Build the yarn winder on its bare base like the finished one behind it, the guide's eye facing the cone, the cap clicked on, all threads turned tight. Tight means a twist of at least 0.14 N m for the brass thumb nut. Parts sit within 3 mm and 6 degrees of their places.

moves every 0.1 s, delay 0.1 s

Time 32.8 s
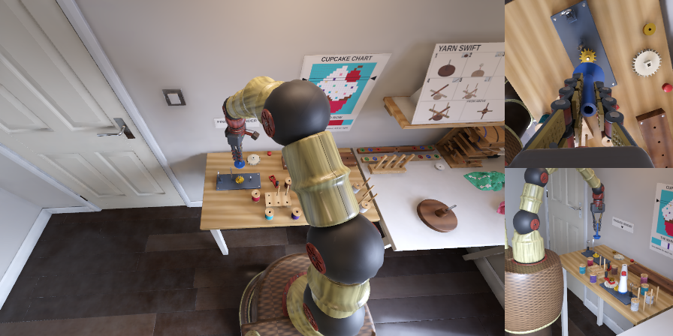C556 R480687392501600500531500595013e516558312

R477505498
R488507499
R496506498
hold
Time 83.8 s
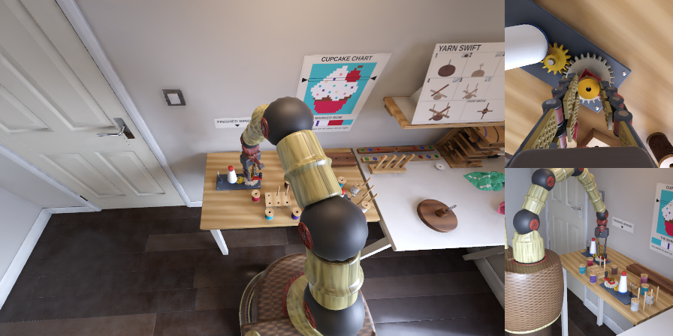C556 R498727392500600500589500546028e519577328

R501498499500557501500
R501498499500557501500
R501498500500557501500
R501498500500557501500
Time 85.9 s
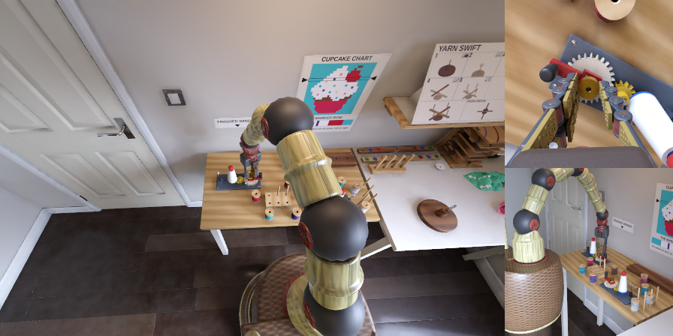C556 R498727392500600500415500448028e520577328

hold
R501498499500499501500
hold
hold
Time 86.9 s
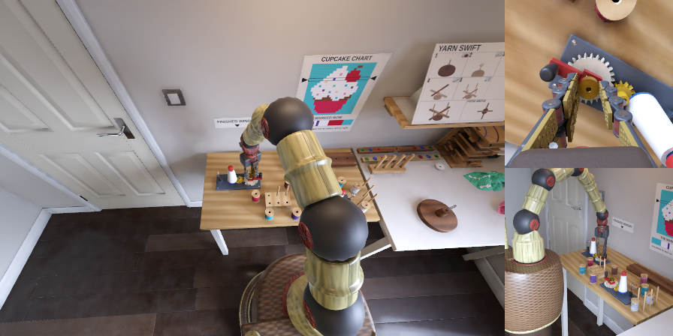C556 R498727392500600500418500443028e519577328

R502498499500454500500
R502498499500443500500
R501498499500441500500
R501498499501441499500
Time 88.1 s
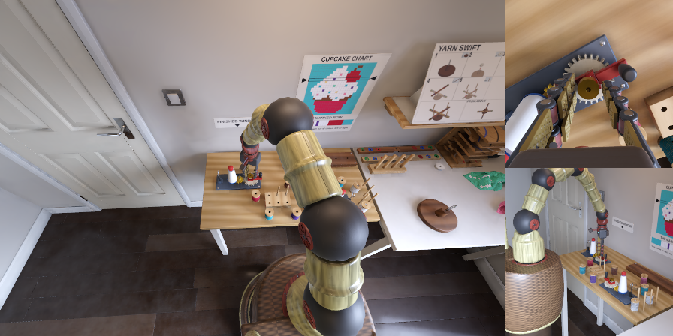C556 R498727392500600500598500480037e519577328

R501499499500441500500
R501498499501440500500
R501498499501440500500
R501498499500441500500
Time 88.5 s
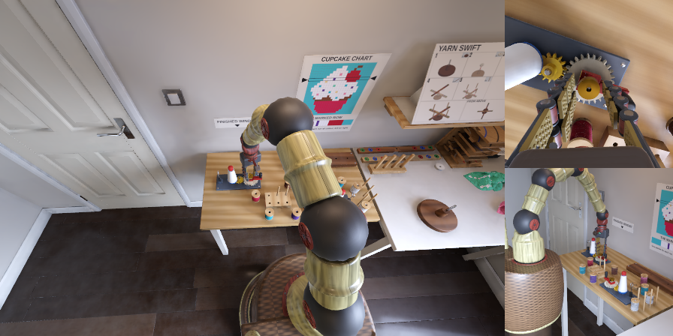C556 R498727392500600500575500567037e519577327

R501498499500441499500
R501498500500441499500
R501498499501441500500
R501498499500441500500
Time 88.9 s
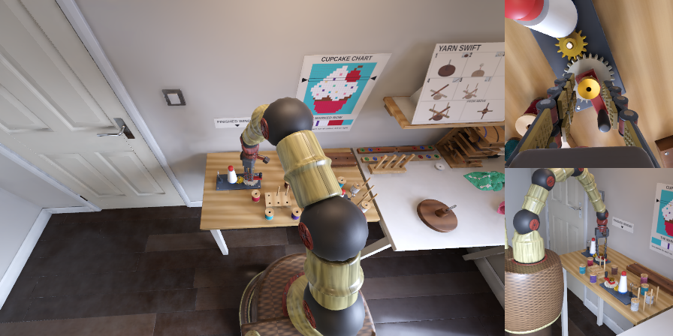C556 R498727392500600500503500600037e519577327

R501498499500441500500
R501498499500441500500
R501499499500441500500
R501498499501440500500
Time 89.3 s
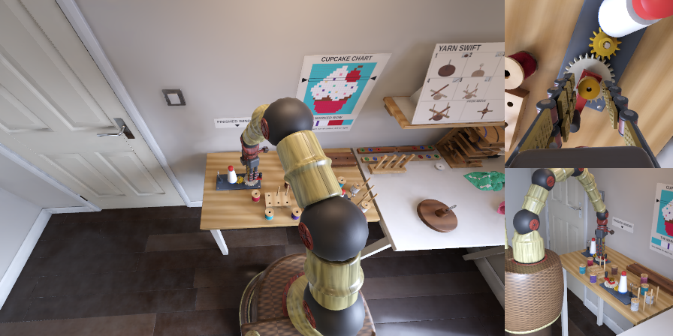C556 R498727392500600500436500577037e519577328

R501498499501440500500
R501498499500441500500
R501498499500445500481
R501498500500466500500
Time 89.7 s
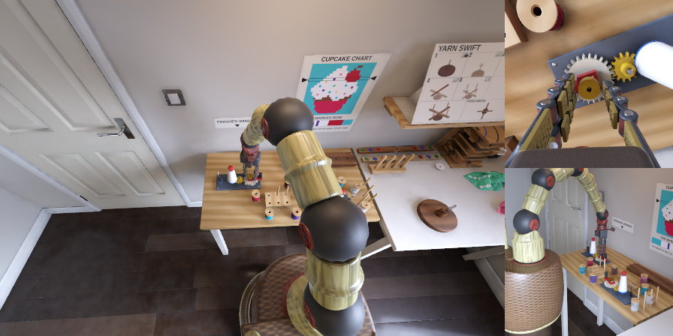C556 R498727392500600500400500507037e519577328

R501498499500493500500
R501498499500525500500
R501499499500546500500
R501498499500557500500
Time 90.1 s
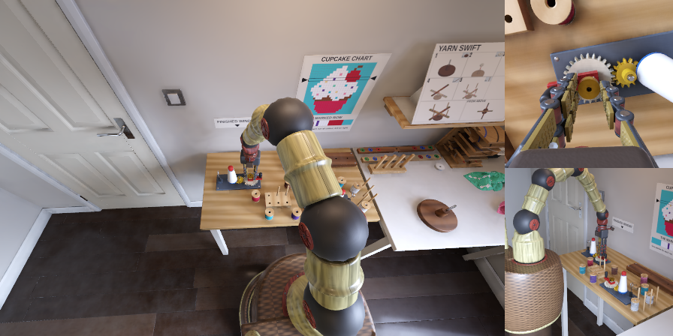C556 R498727392500600500404500528028e519577328

R502498499500559500500
R502498499500560500500
R502498499500560500500
R502498499500559500500
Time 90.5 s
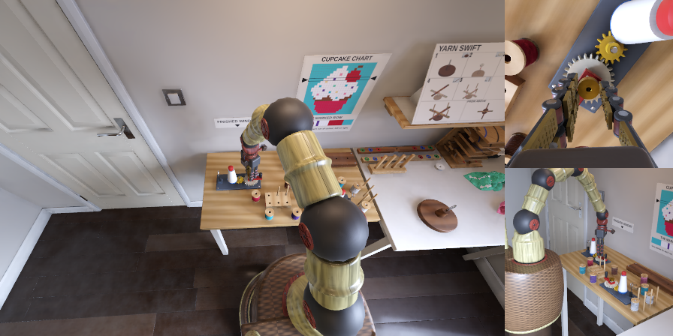C556 R498727392500600500464500593028e520577327

R502498499500559501500
R502498499500559501500
R502498499500560500500
R501498499500559500500
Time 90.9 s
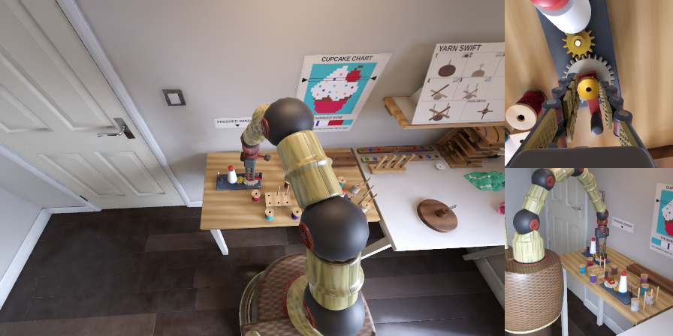C556 R498727392500600500534500594027e520577327

R501498499500559500500
R501498499500559500500
R501498499500560500500
R501498499500560501500
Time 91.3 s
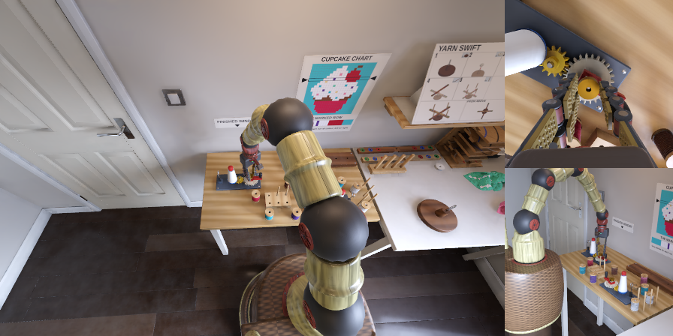C556 R498727392500600500592500539027e519577327

R501498499500559501500
R501498499500559501500
R501498499500559501500
R501498499500560501500
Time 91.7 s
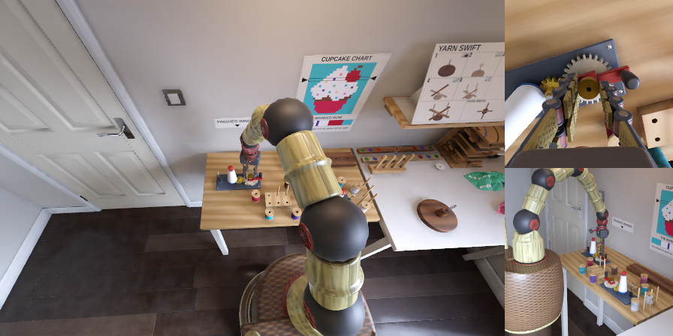C556 R498727392500600500592499460027e519577327

R501498499500560501500
R501498499500560501500
R501498499501559501500
R501498499501559501500
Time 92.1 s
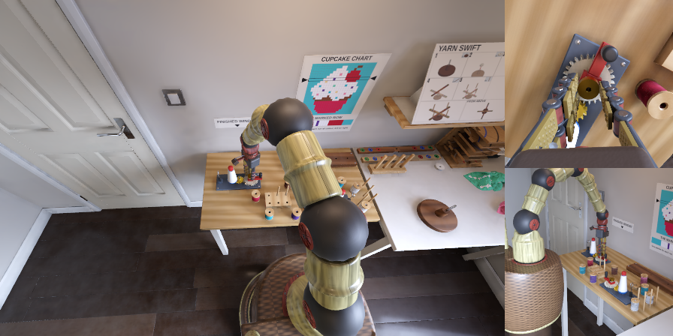C556 R498727392500600499532499405027e519577327

R501498499500559500500
R501498499500559500500
R501498499500559500500
R501498499500560501500
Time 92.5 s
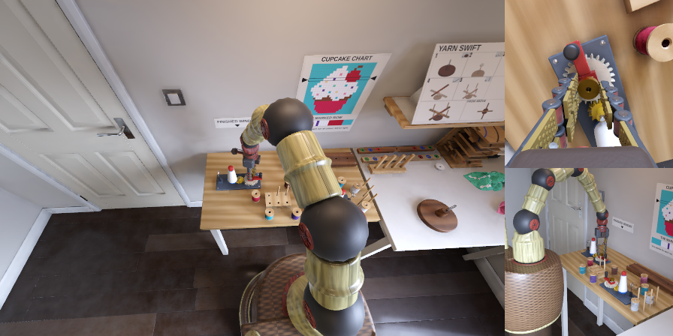C556 R498727392500600499445500417027e519577327

R501498499501556501500
R502498499500537500500
R502498499500515500500
hold
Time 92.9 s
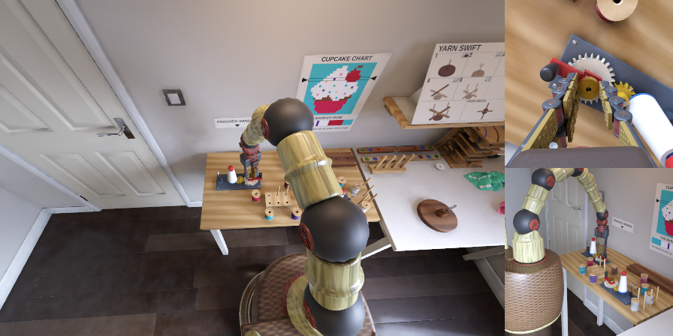C556 R498727392500600500415500448027e520577327

hold
R502498499500497500510
R501498499500491500509
R501498499500472500500
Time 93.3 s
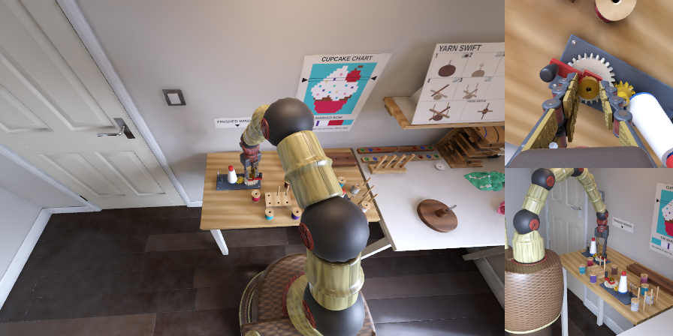C556 R498727392500600500419500441028e520577327

R502498499500453499500
R502498499500443499500
R501498499500441500500
R500498499500441500500
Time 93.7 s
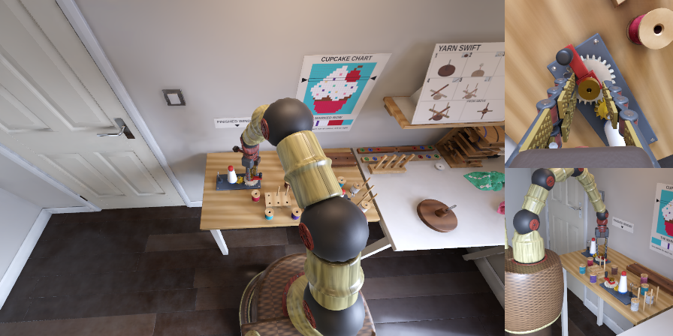C556 R498727392500600500474500404037e519577327

R501498500500441500500
R501498499500441500500
R501498499500441500500
R501498499500440500500
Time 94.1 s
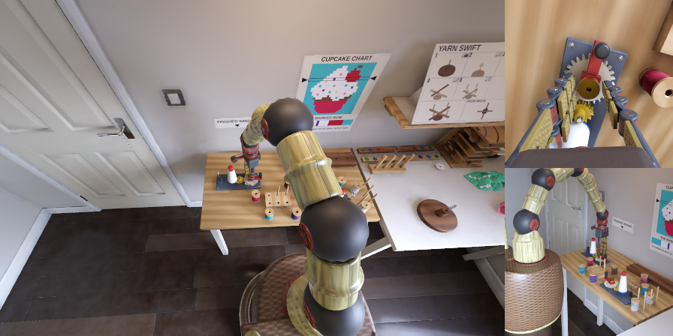C556 R498727392500600500552500415037e519577327

R501498499500440500500
R501499499500441500500
R501499499500441500500
R501498499501441500500
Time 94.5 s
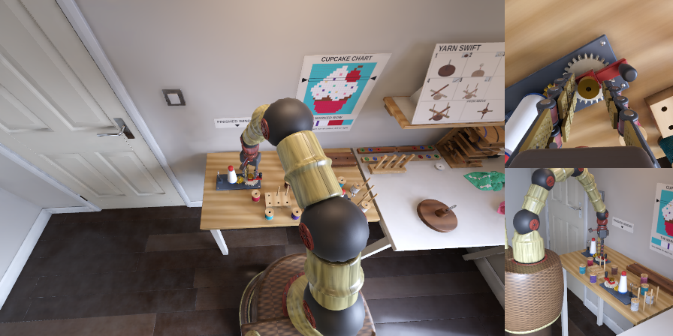C556 R498727392500600500600500491037e519577327

R501498499501441500500
R501498499500441500500
R501498499500441499500
R501498500500440499500
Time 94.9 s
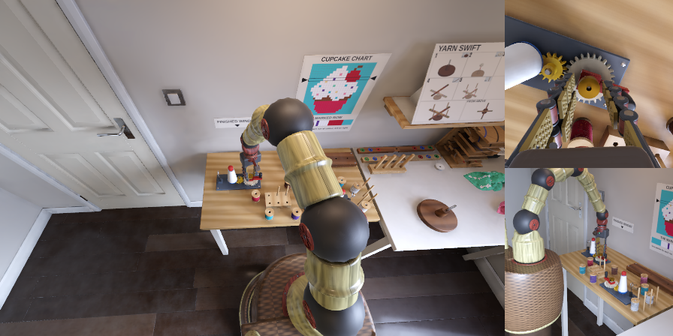C556 R498727392500600500581500558037e519577327

R501498499500440500500
R501499499500441500500
R502498499501441500500
R501498499501441500500
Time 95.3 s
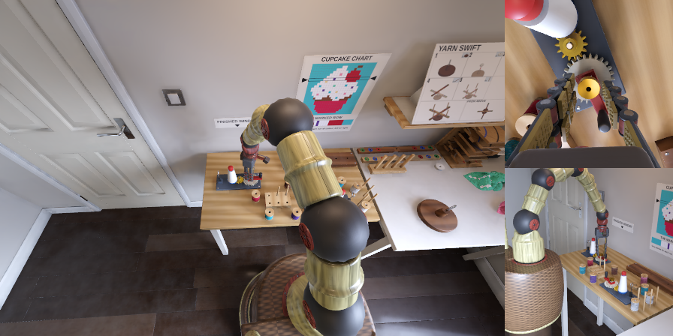C556 R498727392500600500513500599037e519577327

R501498499500441500500
R501499499500441500500
R501499499500441500500
R501498499500441500500
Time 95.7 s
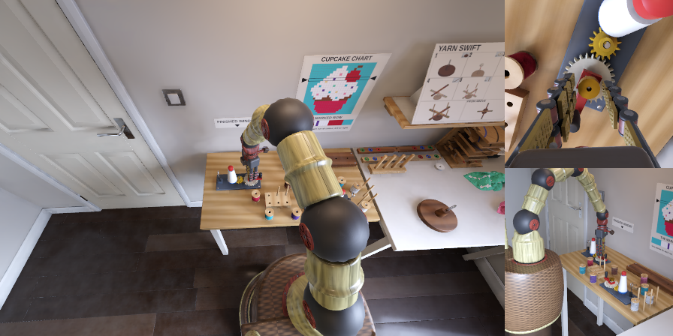C556 R498727392500600500436500577037e520577327

R501498499501440499500
R501498499501440500500
R501498499500445500481
R501498499500467500500
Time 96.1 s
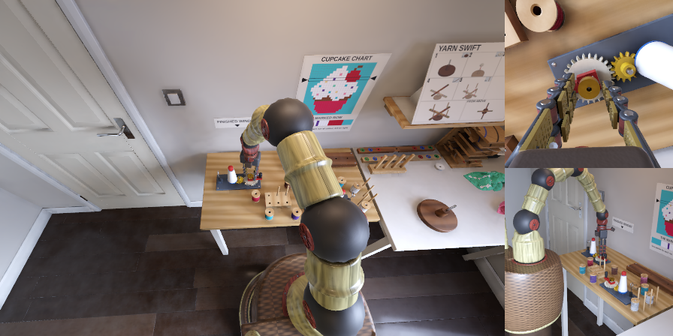C556 R498727393500600500400500500037e519577327

R501498499500494500500
R501498499500524500500
R501498499500545500500
R501499499500557500500
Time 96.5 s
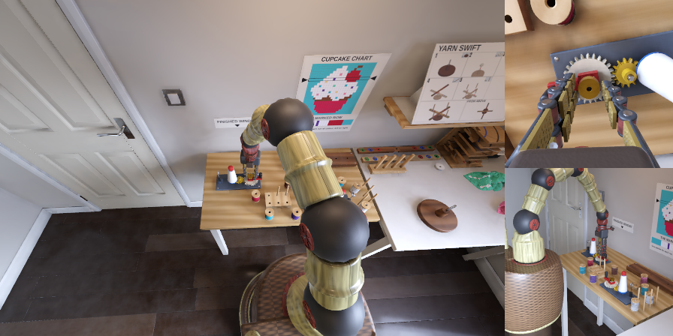C556 R498727392500600500404500527029e519577327

R501499499500559501500
R502499499500560501500
R502499499500559500500
R501499499500559500500
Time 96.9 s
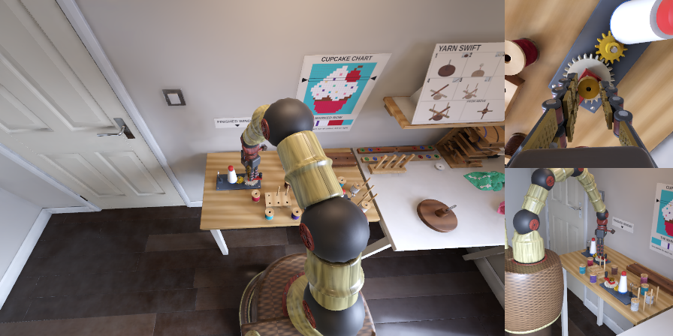C556 R498727393500600500455500589028e519577327

R501498499500559500500
R501498499500560501500
R501498499500560501500
R501498499500559501500
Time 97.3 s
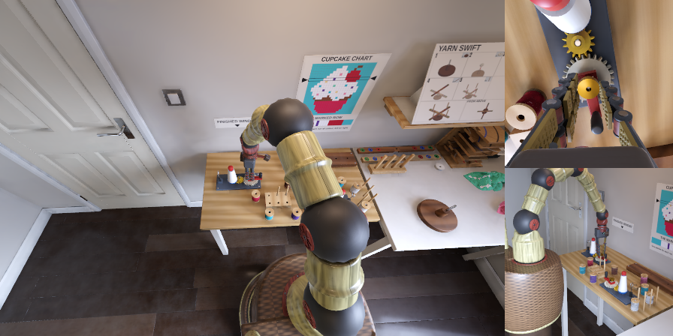C556 R498727392500600500544500590027e519577327

R501498499500559501500
R501498499500559501500
R501498499500560501500
R501498499500560501500
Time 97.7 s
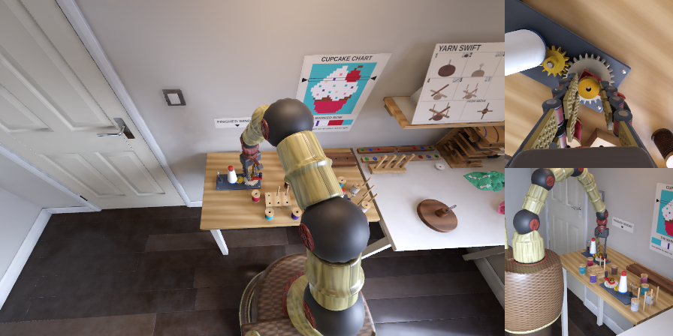C556 R498727392501600500592499539027e519577327

R501498499500560501500
R501498499500559501500
R501498499500559501500
R501498499500559501500
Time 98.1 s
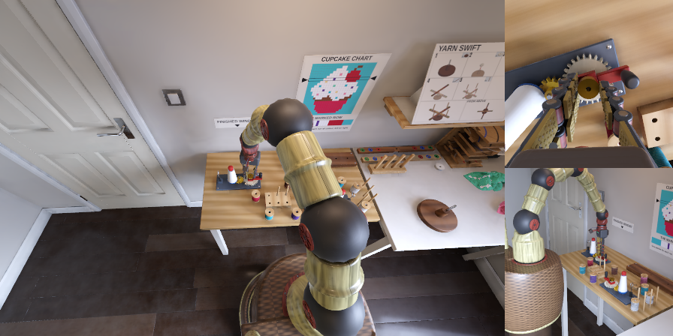C556 R498727392501600500591499460027e519577327

R501498499501559501500
R501498499501559501500
R501498499501560501500
R501498499501560501500
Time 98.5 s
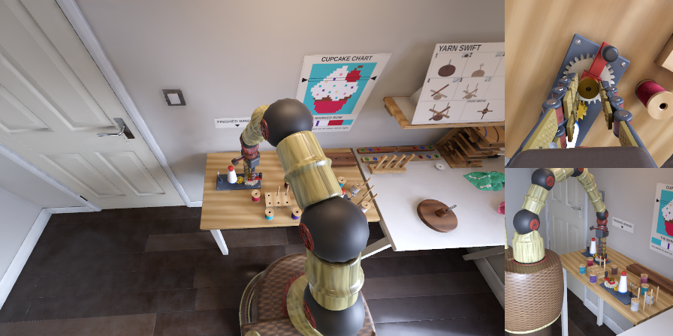C556 R498727392501600499533499406027e519577327

R501498499501559501500
R501498499501559501500
R501498499500559500500
R501498499500560500500
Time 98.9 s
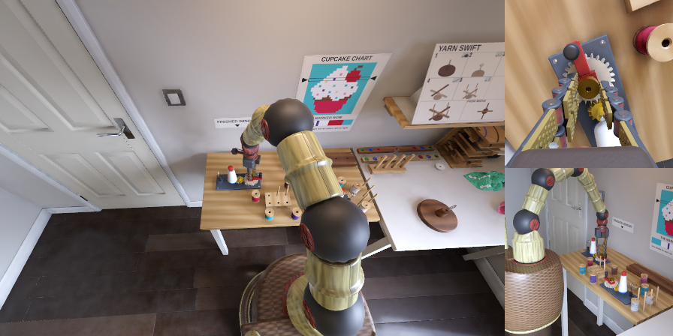C556 R498727392500600500453500412027e519577327

R501498499500556500500
R502498499500537500500
hold
hold
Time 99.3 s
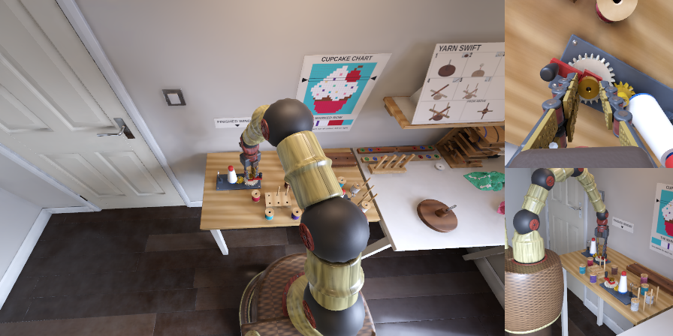C556 R498727392500600500415500448027e520577327

R502498499500500500500
hold
R502498499500498500510
R502498499500495500509
R502498499500482500500
R502498499500462500500
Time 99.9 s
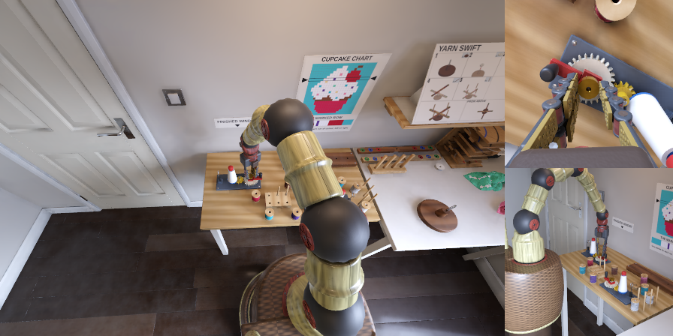C556 R499727392500600500417500444028e520577327

R501498499500447500500
R500498499501442500500
R500498499501441500500
R501498499500440500500
